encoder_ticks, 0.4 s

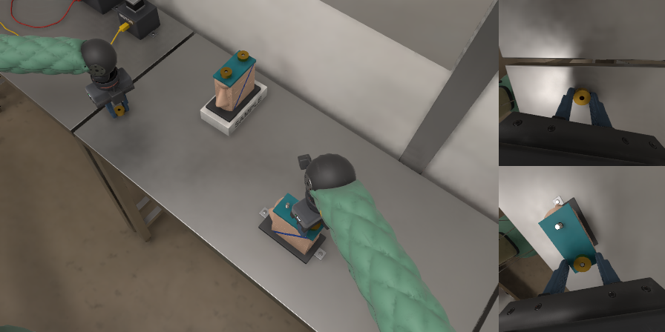R joints 132 44 -128 113 -65 74 162, 703 -214 992, 0 -1 -100, 96 -28 0, 50. L joints 117 68 -120 115 96 -81 122, 676 417 876, 0 0 -100, 98 -20 0, 29. Torso joints 520. Camera 331 -326 1879, 38 30 -87, 64 -77 2
3549,2545,592,3332,1304,2891,3889,50,3380,2821,681,3358,3146,1123,3439,29,520

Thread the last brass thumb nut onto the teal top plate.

3554,2548,595,3329,1309,2899,3885,50,3383,2818,686,3360,3151,1118,3444,0,521
